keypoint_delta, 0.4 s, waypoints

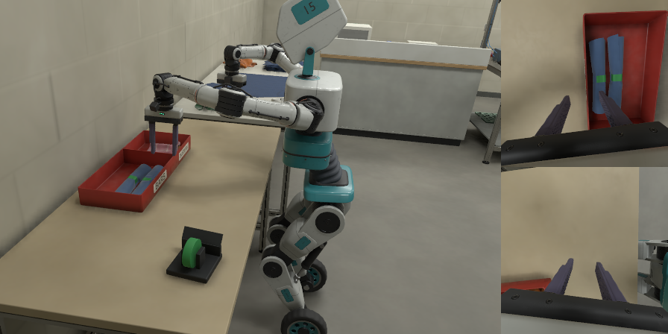R -63 592 1926, 0 100 0, 92 0 -40, 52. L -291 621 1457, -4 100 0, -100 -4 6, 67. Base. Camera 770, 2 42 91, 100 -5 0

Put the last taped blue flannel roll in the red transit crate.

R500500500483501508517501492 L570478515491500493515498509 B500500500
